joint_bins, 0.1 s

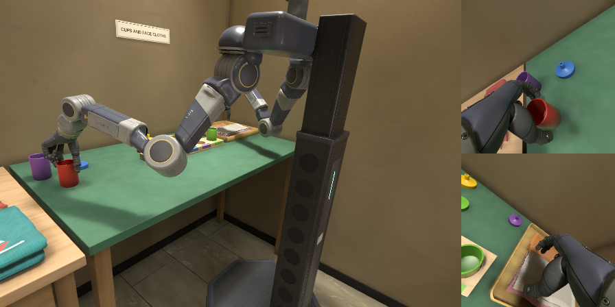R joints 22 37 -9 92 13 -92 -8, 568 -299 138, 0 0 -100, 100 0 0, 76, tips 15 1 124, 24 92 126, 6 92 125, -10 41 66, -22 39 60. L joints 75 48 -54 75 42 -67 -6, 509 528 67, 0 0 -100, -97 -25 0, 76, tips 15 -1 124, 24 -92 125, 7 -92 125, -10 -40 66, -21 -39 59. Torso joints 575. Base. Camera -380 798 417, 59 -74 -33, -77 -64 7

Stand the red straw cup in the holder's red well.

128 128 128 128 128 128 128 202 128 128 128 128 128 128 128 128 128 128 128 128 128 128 128 128 128 128 128 128 128 128 202 128 128 128 128 128 128 128 128 128 128 128 128 128 128 128 128 128 128 128
